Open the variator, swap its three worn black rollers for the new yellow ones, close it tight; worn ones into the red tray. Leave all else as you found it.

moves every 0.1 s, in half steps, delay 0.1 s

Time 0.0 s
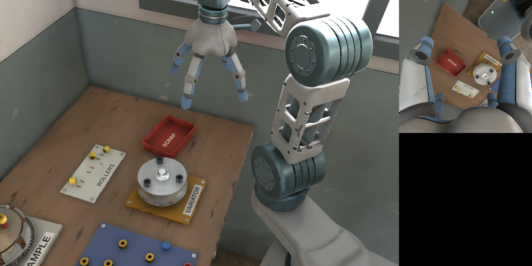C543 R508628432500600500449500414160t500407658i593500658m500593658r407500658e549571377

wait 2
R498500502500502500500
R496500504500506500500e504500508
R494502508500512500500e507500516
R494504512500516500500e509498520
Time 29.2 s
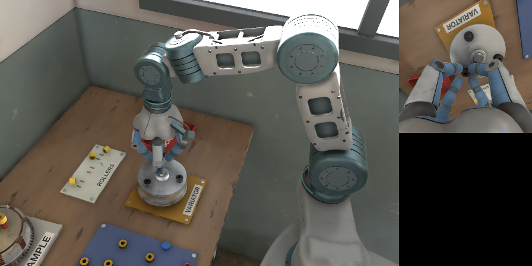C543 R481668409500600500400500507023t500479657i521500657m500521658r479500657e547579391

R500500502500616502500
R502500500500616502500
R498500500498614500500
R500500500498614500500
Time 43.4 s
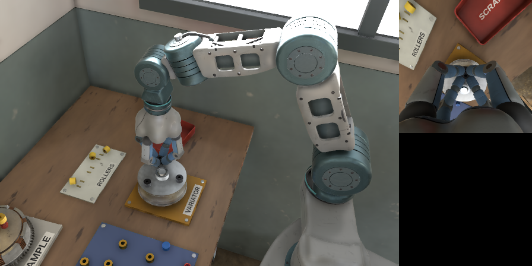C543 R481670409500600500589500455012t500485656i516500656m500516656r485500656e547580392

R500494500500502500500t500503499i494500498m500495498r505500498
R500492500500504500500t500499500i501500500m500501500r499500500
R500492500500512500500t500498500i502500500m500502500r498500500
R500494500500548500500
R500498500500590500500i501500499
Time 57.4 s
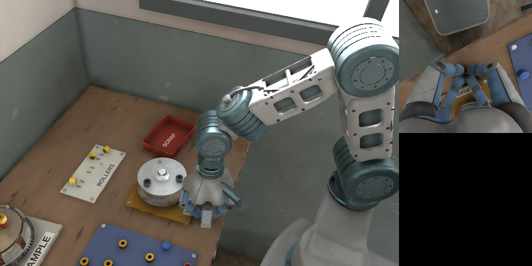C543 R511688382500600500400500502017t500481656i519500657m500517657r483500657e566576380

Rr498500500
Ri501500500
R500498500r498500500
R500484500m500503501
R498468500500506500500
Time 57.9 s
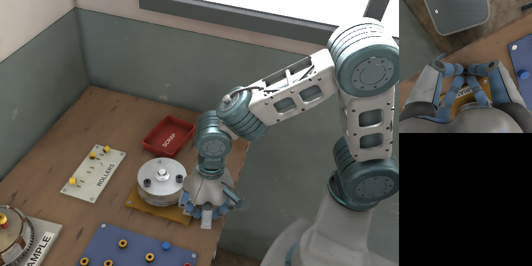C543 R511688382500600500400500502019t500480656i520500656m500518656r481500656e566576380

R498456500500536500500t500499501i501500501m500503501r498500501
R496452502500568500500t500498501i502500501r497500501
R494450506500590500500
R490452508500600500500
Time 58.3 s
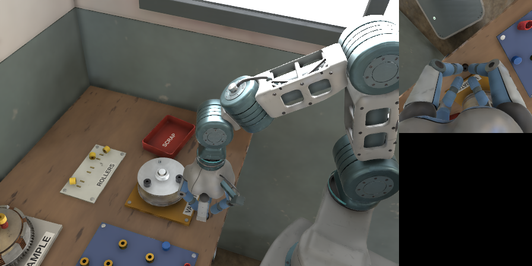C543 R510678382500600500406500534024t500479657i521500657m500521657r479500657e572574380

R486454512500604500500t500499500m500501500e512502494
R484458513500604500500i501500500e506506494
R481460515500604500500m500501500
R477462519500604500500
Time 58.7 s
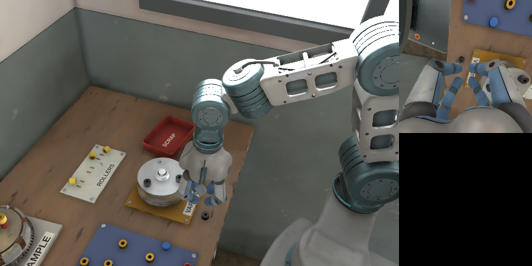C543 R507669384500600500453500589026t500478657i522500657m500522657r477500657e573575380

R473464521500604500500
R471468523500604500500
R469474525500604500500
R467480529500604500500
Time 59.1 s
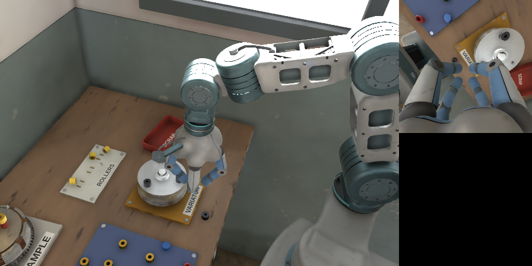C543 R502662388500600500517500599026t500477657i523500657m500523657r477500657e571575381

R467496529500604500500
R467510525500602500500e468518507
R477522517500588500500e476520501
R490526508500570502500
